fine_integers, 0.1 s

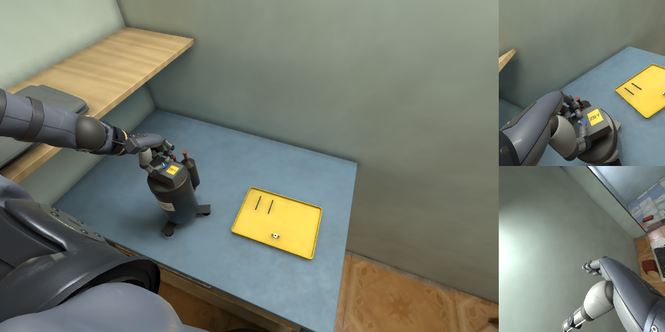R 428 -342 1634, 94 33 -6, 31 -93 -20, 96, tips 15 -12 123, 21 106 124, 4 106 125, -13 107 122, -28 104 102. L 366 465 1083, 2 -19 -98, -100 -8 0, 6, tips 17 -31 107, 18 -61 108, 6 -45 64, -10 -43 57, -21 -41 52. Base. Head 31 50. Camera 116 40 1599, 55 33 -76, 51 -86 0
42759,-34209,163414,-20456,-1326,-18659,9600,1495,-1204,12306,2111,10565,12424,395,10633,12532,-1255,10668,12163,-2814,10436,10223,36554,46514,108346,22085,-20369,2213,613,1709,-3149,10686,1818,-6057,10796,649,-4467,6387,-1004,-4270,5722,-2134,-4074,5200,0,0,0,5393,8691

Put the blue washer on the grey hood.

42790,-34237,163394,-20456,-1321,-18658,9600,1492,-1200,12307,2112,10562,12425,393,10631,12533,-1256,10666,12164,-2815,10434,10224,36588,46486,108112,22096,-20365,2199,0,1769,-3398,10485,1893,-5602,10594,651,-4474,6387,-1015,-4294,5705,-2091,-4076,5195,3,5,-4,5370,8686
